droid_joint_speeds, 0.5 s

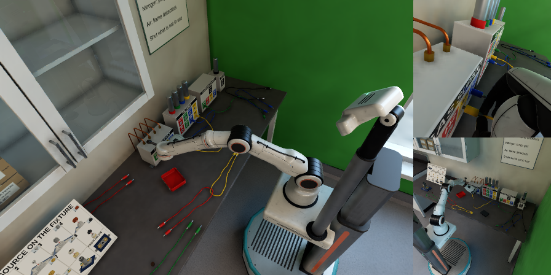R joints -17 56 63 -75 80 113, 832 49 881, 34 -10 -94, 1 -99 11, 0, tips 24 53 153, 27 74 156, 9 62 102, -14 57 90, -30 55 82. Torso joints 508. Base. Camera 72 743 2049, 39 -55 -73, -85 -51 -7

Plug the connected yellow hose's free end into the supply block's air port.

[0.00, 0.11, -0.22, 0.00, 0.09, -0.12, 1.00, 0.005, 0.017, -0.013, 0.004, -0.016, -0.015, 0.000, 0.001, -0.014, 0.000, 0.003, -0.013, -0.001, 0.004, -0.010, 0.000, -0.001, 0.000, -0.001]
